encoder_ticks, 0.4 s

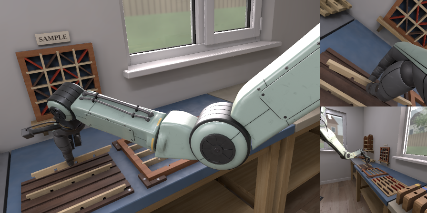R joints 0 38 66 -25 -72 40, 825 -64 65, 6 -2 -100, 78 -62 6, 0, tips 19 45 148, 22 67 150, 8 52 82, -14 48 73. Torso joints 622. Base. Camera 318 378 449, 36 -86 -37, -93 -36 -9
2045,2486,2799,1768,1230,2503,0,19,45,148,22,67,150,8,52,82,-14,48,73,622,0,0,2048

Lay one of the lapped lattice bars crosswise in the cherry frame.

2150,2377,3000,1953,1223,2191,0,21,57,145,24,56,146,8,52,77,-14,50,69,622,0,0,2048
